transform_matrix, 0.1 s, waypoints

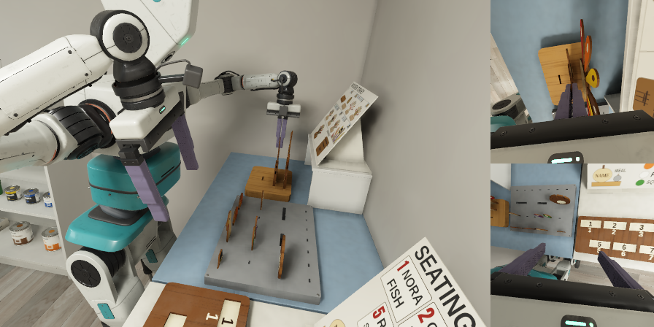R 314 -294 280, 17 25 -95, 3 -97 -25, 128. L 425 405 153, 1 -11 -99, 100 6 0, 3. Base. Camera 529 -724 531, -19 90 -39, 97 24 7
right matrix: 0.985 0.026 0.169 0.314 -0.019 -0.967 0.255 -0.294 0.170 -0.254 -0.952 0.280; gripper: 0.128
left matrix: -0.062 0.998 0.009 0.425 0.992 0.062 -0.108 0.405 -0.108 0.002 -0.994 0.153; gripper: 0.003
base: 0.000 0.000 0.000

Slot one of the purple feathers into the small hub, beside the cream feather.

right matrix: 0.986 0.023 0.163 0.314 -0.018 -0.968 0.248 -0.294 0.164 -0.248 -0.955 0.280
left matrix: -0.063 0.998 0.013 0.425 0.994 0.064 -0.093 0.405 -0.094 0.007 -0.996 0.149; gripper: 0.000
